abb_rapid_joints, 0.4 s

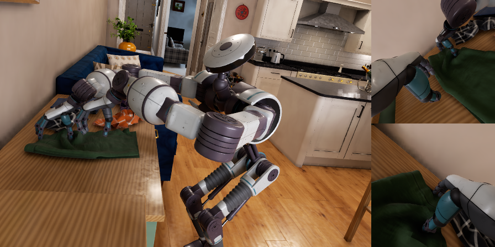R joints 124 53 -90 102 55 -69 65, 857 -256 843, 2 1 -100, 99 -15 2, 105, tips 21 -5 153, 30 120 154, 6 121 154. L joints 135 36 -89 113 71 -67 51, 727 -35 960, 1 -1 -100, -86 52 -2, 60, tips 21 -18 154, 30 -98 155, 6 -99 154. Torso joints 281. Base. Camera 949 1017 1436, -49 -80 -35, -87 46 15
T_ROB_R: MoveAbsJ [124.1,52.6,-90.5,101.6,54.5,-68.9,65.1], vmax, fine, tool0;
T_ROB_R: g_MoveTo 104.7;
T_ROB_R: Set_thumb [21.4,-4.5,153.3];
T_ROB_R: Set_index [29.6,120.4,154.4];
T_ROB_R: Set_middle [5.6,120.9,154.3];
T_ROB_L: MoveAbsJ [134.7,36.4,-88.7,112.7,70.7,-67.1,50.7], vmax, fine, tool0;
T_ROB_L: g_MoveTo 59.9;
T_ROB_L: Set_thumb [21.4,-18.0,153.6];
T_ROB_L: Set_index [29.9,-98.0,154.8];
T_ROB_L: Set_middle [6.0,-98.5,154.4];
Set_torso [281.3];
Set_base [0.0,0.0,0.0];

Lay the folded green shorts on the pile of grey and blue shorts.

T_ROB_R: MoveAbsJ [126.4,53.2,-88.5,102.4,57.4,-72.3,63.5], vmax, fine, tool0;
T_ROB_R: g_MoveTo 104.1;
T_ROB_R: Set_thumb [21.5,-3.2,153.1];
T_ROB_R: Set_middle [5.6,121.1,154.2];
T_ROB_L: MoveAbsJ [134.0,35.0,-89.4,111.6,69.8,-67.6,51.7], vmax, fine, tool0;
T_ROB_L: g_MoveTo 69.4;
T_ROB_L: Set_thumb [21.4,-13.0,153.6];
T_ROB_L: Set_index [29.9,-102.9,154.8];
T_ROB_L: Set_middle [6.0,-103.5,154.4];
Set_torso [282.8];
